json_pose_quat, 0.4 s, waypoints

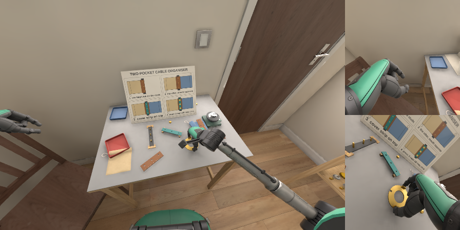R 447 -129 18, 2 0 -100, 99 15 2, 43, tips 15 8 125, 15 89 126, 6 44 72, -9 41 64, -21 39 58. L 438 486 200, 25 -37 -89, -86 -50 -3, 11, tips 15 -28 125, 15 -65 126, 7 -44 74, -10 -40 66, -21 -39 59. Base. Camera 137 -5 544, 70 -5 -71, -6 -100 1
{"right": {"position": [0.447, -0.129, 0.018], "rotation": [0.009, 0.652, 0.758, 0.007], "gripper": 0.043, "thumb": [0.015, 0.008, 0.125], "index": [0.015, 0.089, 0.126], "middle": [0.006, 0.044, 0.072], "ring": [-0.009, 0.041, 0.064], "little": [-0.021, 0.039, 0.058]}, "left": {"position": [0.438, 0.486, 0.200], "rotation": [0.101, 0.841, -0.488, 0.209], "gripper": 0.011, "thumb": [0.015, -0.028, 0.125], "index": [0.015, -0.065, 0.126], "middle": [0.007, -0.044, 0.074], "ring": [-0.010, -0.040, 0.066], "little": [-0.021, -0.039, 0.059]}, "base": [0.000, 0.000, 0.000]}

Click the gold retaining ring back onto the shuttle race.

{"right": {"position": [0.447, -0.130, 0.058], "gripper": 0.028, "thumb": [0.016, 0.024, 0.124], "index": [0.016, 0.072, 0.126], "middle": [0.006, 0.044, 0.068], "ring": [-0.010, 0.041, 0.059], "little": [-0.020, 0.040, 0.055]}, "left": {"middle": [0.006, -0.044, 0.074]}}
